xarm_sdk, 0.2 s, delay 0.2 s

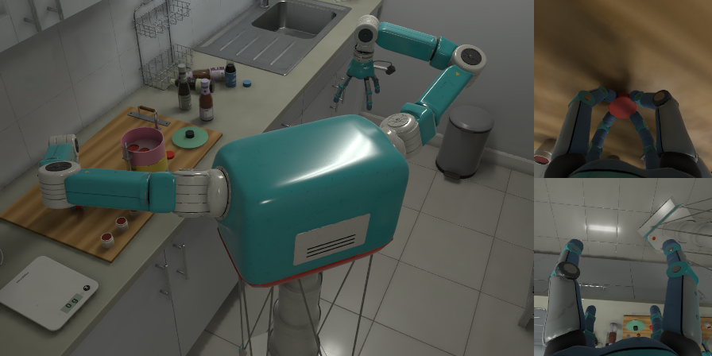R 361 -343 299, 0 -1 -100, 0 100 -1, 126, tips 0 -73 123, 72 0 123, 0 72 123, -72 0 123. L 475 534 38, 0 0 -100, 91 41 0, 31, tips 0 21 123, 22 0 122, 0 -24 122, -23 0 122. Base. Camera -819 470 1167, 69 -30 -66, -38 -92 2
right.set_servo_cartesian([361.3, -343.5, 299.4, -179.7, 0.1, -180.0])
right.set_gripper_position(850)
right.move_thumb(0.0, -72.6, 123.2)
right.move_index(72.4, 0.0, 123.3)
right.move_middle(0.0, 72.4, 123.3)
right.move_ring(-72.4, 0.0, 123.3)
left.set_servo_cartesian([475.1, 533.5, 37.9, -180.0, -0.3, 113.9])
left.set_gripper_position(212)
left.move_thumb(0.0, 21.4, 122.7)
left.move_index(22.2, 0.0, 122.3)
left.move_middle(0.0, -23.5, 122.2)
left.move_ring(-22.7, 0.0, 122.2)
base.move(0.0, 0.0, 0.0)

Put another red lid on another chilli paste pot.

right.set_servo_cartesian([361.1, -343.6, 299.5, -179.7, 0.1, -180.0])
right.move_index(72.3, 0.0, 123.3)
right.move_ring(-72.3, 0.0, 123.3)
left.set_servo_cartesian([408.2, 509.5, 71.8, -180.0, -0.2, 113.9])
left.set_gripper_position(114)
left.move_thumb(0.0, 7.8, 116.2)
left.move_index(2.7, 0.0, 113.0)
left.move_middle(0.0, -3.8, 112.9)
left.move_ring(-3.1, 0.0, 113.0)
base.move(0.3, 0.0, 0.0)
